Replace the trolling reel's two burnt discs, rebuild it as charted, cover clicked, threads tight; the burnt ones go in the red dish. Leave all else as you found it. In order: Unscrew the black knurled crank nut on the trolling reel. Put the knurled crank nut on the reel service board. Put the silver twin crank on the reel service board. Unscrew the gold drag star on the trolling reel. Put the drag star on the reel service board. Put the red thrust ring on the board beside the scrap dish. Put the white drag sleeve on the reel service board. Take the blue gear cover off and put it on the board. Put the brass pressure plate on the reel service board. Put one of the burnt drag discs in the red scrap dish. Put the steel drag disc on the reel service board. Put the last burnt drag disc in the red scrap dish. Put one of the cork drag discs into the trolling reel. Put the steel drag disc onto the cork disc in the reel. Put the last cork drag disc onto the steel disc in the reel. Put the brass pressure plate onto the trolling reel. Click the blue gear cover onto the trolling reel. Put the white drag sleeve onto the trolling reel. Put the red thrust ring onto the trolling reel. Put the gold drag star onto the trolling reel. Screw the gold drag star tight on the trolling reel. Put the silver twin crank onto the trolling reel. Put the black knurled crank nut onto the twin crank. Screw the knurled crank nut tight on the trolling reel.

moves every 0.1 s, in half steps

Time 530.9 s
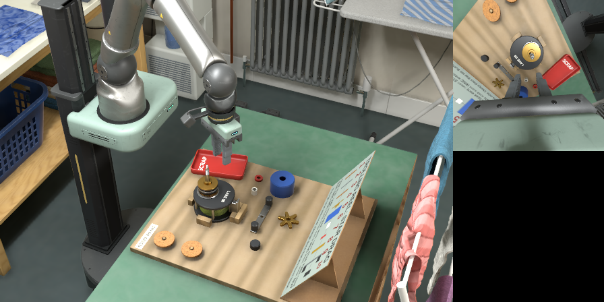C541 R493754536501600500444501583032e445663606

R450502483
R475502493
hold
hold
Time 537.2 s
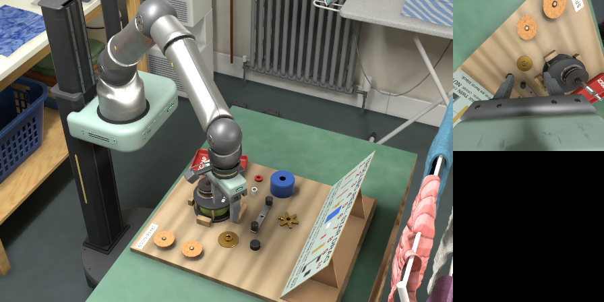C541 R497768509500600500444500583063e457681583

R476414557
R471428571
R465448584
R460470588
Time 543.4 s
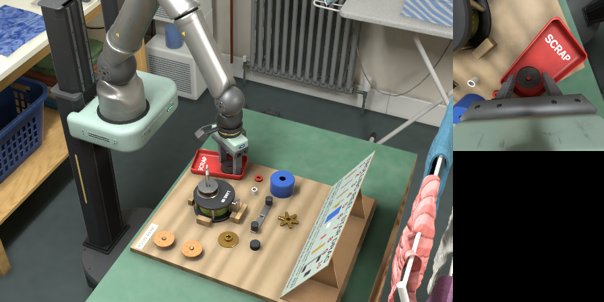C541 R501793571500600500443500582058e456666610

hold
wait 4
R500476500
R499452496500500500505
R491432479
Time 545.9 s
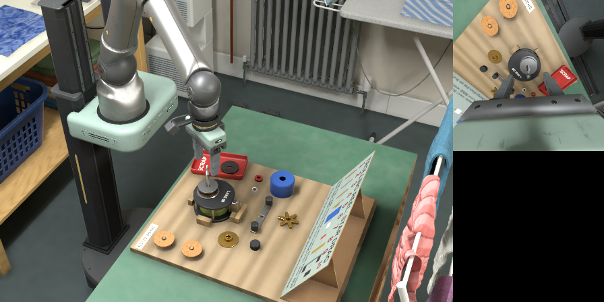C541 R486759534500600500444500583063e443663605

R500572500
R500568500e525516481
R500554500
R500532500500500500500
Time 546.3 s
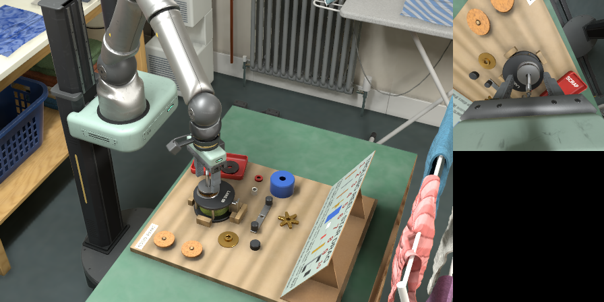C541 R486773534500600500444500583063e448666600

R500514500
hold
hold
hold
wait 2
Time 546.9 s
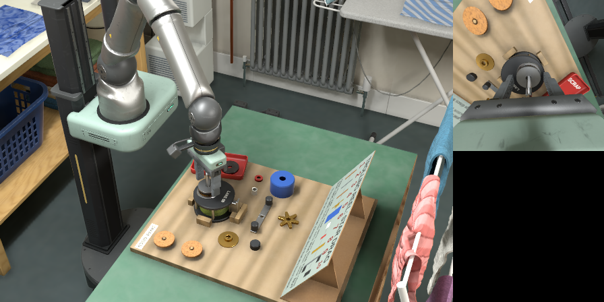C541 R486775534500600500444500583063e449667600

R500500500500500500484
hold
hold
hold
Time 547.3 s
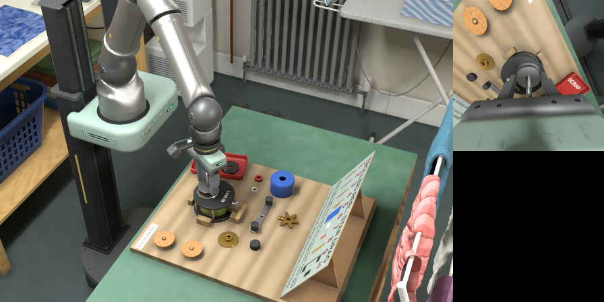C541 R486775534500600500444500583051e449667600

R500488500
R500466500
R500448500
R500438500
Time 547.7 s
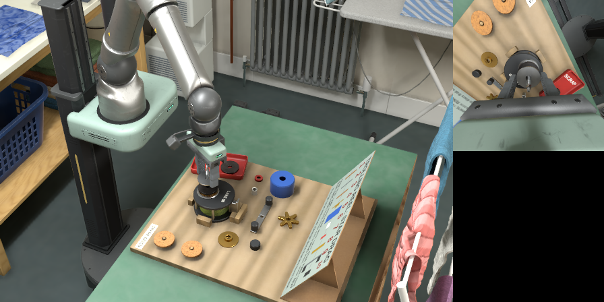C541 R486767534500600500444500583051e447665602

R500432500
R500432500
R501434494
R504438486
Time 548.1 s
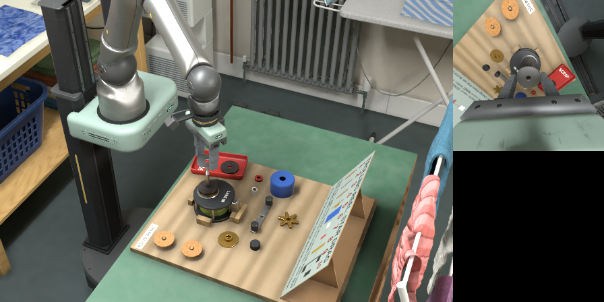C541 R486752533500600500444500583051e443662606

R511462465
R520500436
R525534419
R525556415
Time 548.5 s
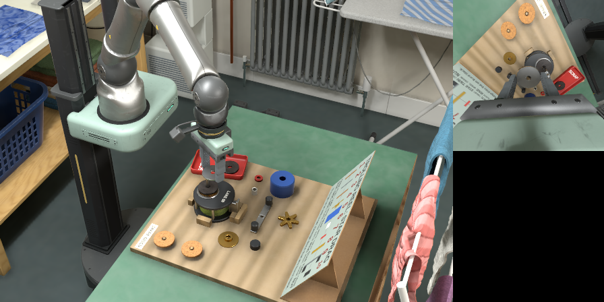C541 R491754519500600500444500583051e448668597

R523566416
R523572416
R522574420
R522578422
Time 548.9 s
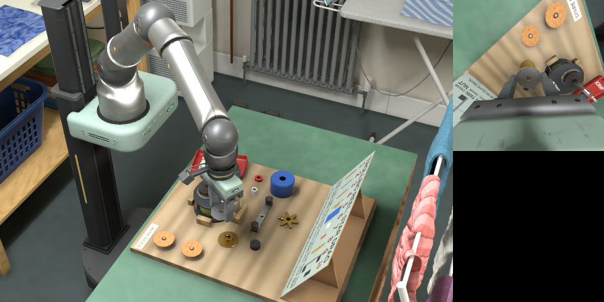C541 R496769501500600500444499583051e456683580

R522580426
R521580428
R518572440
R512558457
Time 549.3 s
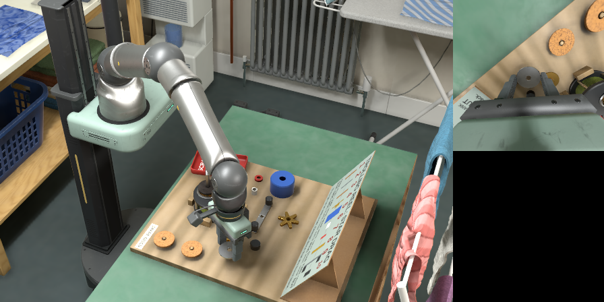C541 R500786487500600500444499583051e461702566

R507534477
hold
R500502500
hold
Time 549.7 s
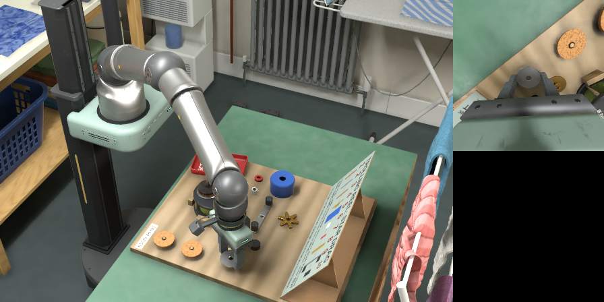C541 R501789485500600500444500583051e462707564

hold
hold
R500516500
R500530500
R500526500
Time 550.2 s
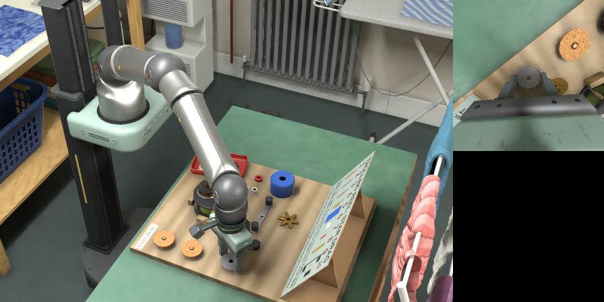C541 R501792485500600500444500583051e462708563

R500512500500500500512
hold
hold
hold
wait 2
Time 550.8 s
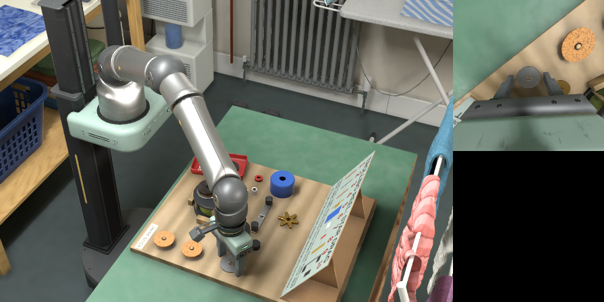C541 R501794485500600500444500583063e462709563

R500476500
R499448506
R493424525
R488414545
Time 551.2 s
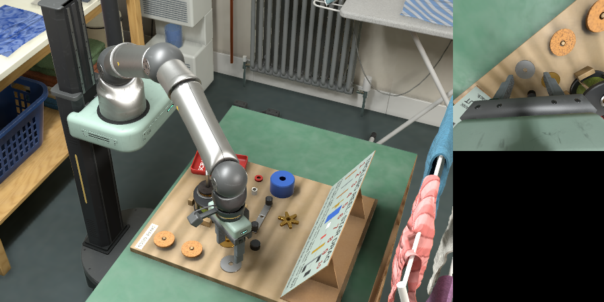C541 R500781489500600500444500583063e461702566

R482412560e486412561
R479420572
R478428580
R475436585
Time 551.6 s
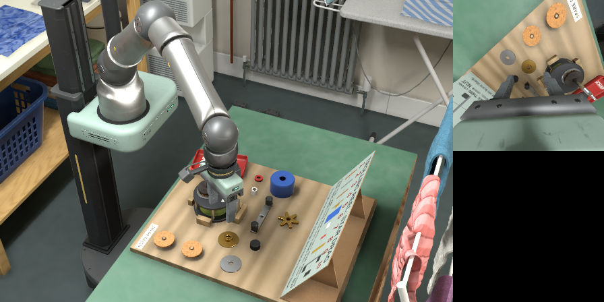C541 R495764505500600499444501583063e456682581

R474444589
R474448593
R473456595
R474468593
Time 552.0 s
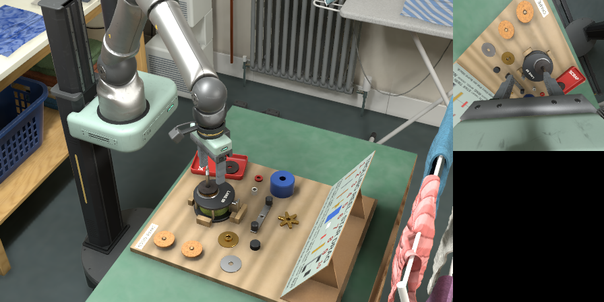C541 R489753526500600499444501583063e448667599

R481492570
R488510545
R495512520
hold
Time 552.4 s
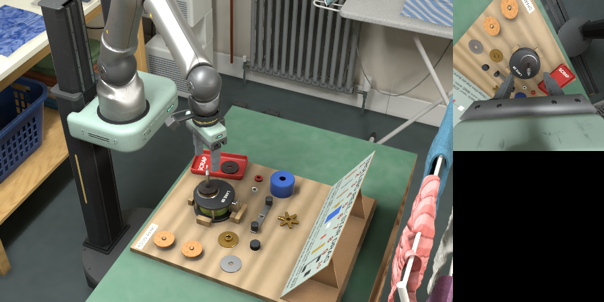C541 R486754534500600500444500583063e443662606

R500502500
hold
hold
hold
R500522500
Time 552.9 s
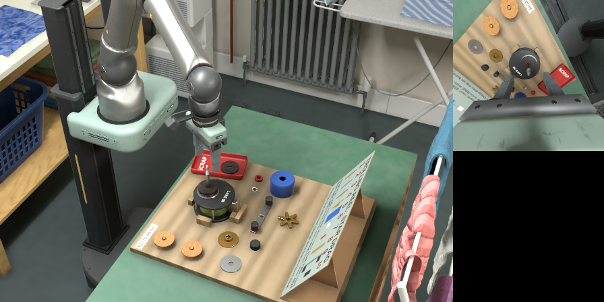C541 R486754534500600500444500583063e443662606

R500546500
R500568500
R498576500
R498572500
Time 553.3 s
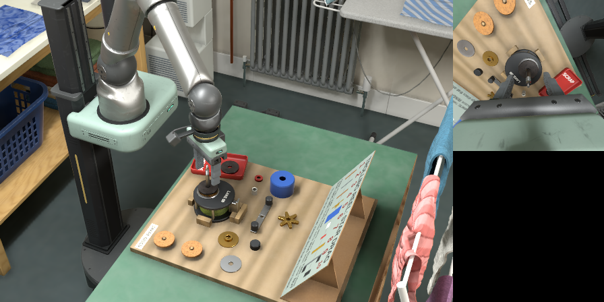C541 R486768534500600500444500583063e446665602

R500558500
R500534500
R500514500
R500504500
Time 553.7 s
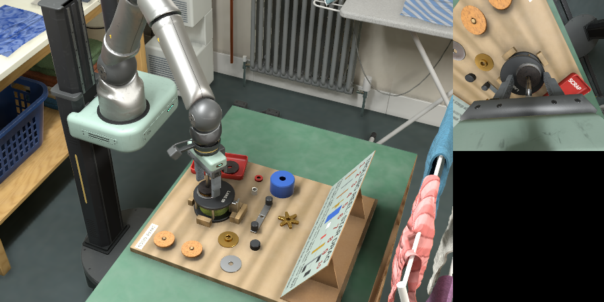C541 R486776534500600500444500583063e449667599

hold
hold
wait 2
R500500500500500500484
hold
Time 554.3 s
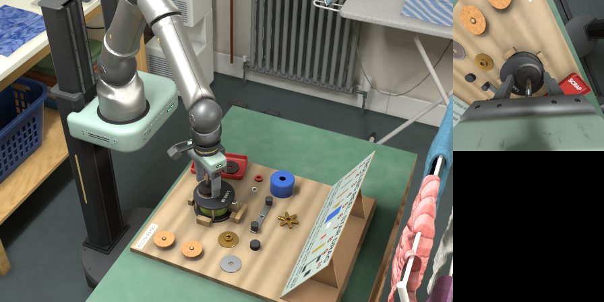C541 R486777534500600500444500583063e449667599

hold
hold
R500488500
R500470500
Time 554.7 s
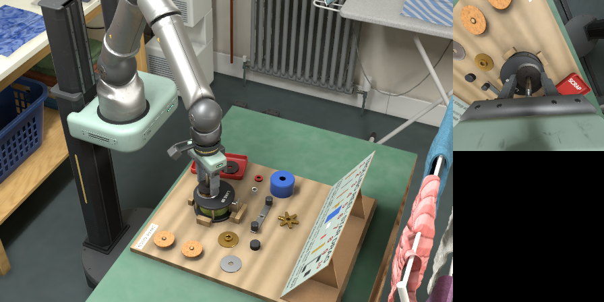C541 R486776534500600500444500583051e448667599

R500454500
R500444500
R500438500
R500438500
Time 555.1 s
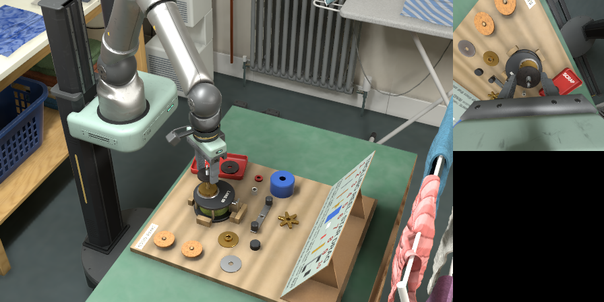C541 R486764534500600500444500583051e445664604

R500440500
R500442502
R500456514
R501482538
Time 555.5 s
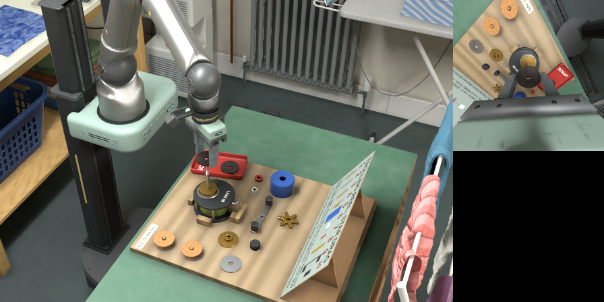C541 R486752536500600500444500583051e442661608

R502510563
R500534579
R499550583
R500558581
